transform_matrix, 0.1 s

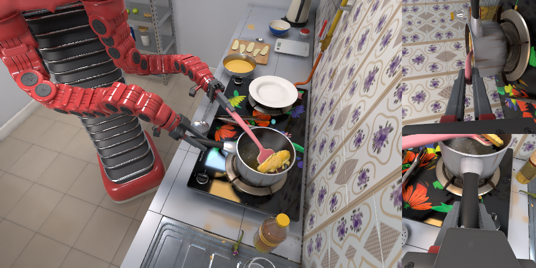R 653 313 1014, 41 60 -68, 82 -57 0, 30. L 587 463 1053, 98 12 -16, -15 -3 -99, 10. Camera 1075 100 1673, -56 27 -79, 44 90 -1
right matrix: 0.390 0.823 0.413 0.653 0.562 -0.568 0.601 0.313 0.730 -0.002 -0.684 1.014; gripper: 0.030
left matrix: 0.122 -0.153 0.981 0.587 -0.992 -0.027 0.119 0.463 0.008 -0.988 -0.155 1.053; gripper: 0.010

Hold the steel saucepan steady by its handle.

right matrix: 0.389 0.824 0.412 0.653 0.563 -0.566 0.602 0.313 0.729 -0.002 -0.684 1.014; gripper: 0.001
left matrix: 0.096 -0.050 0.994 0.576 -0.995 -0.009 0.095 0.470 0.005 -0.999 -0.051 1.050; gripper: 0.000
